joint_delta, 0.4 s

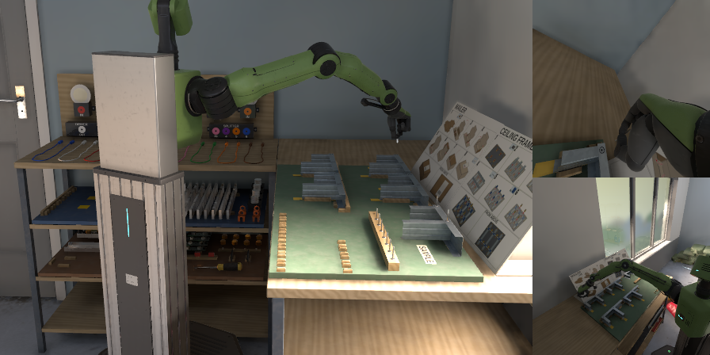R joints -56 134 58 19 138, 634 -562 127, 11 -9 -99, 98 -15 12, 0, tips 17 38 106, 19 52 108, 7 44 67, -10 41 60. Torso joints 623. Base. Camera -1391 -1173 579, 83 48 -28, 50 -87 0

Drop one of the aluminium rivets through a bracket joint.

R508498497510497500t500502499i501497498m500500500r500500500 T466 B500500500
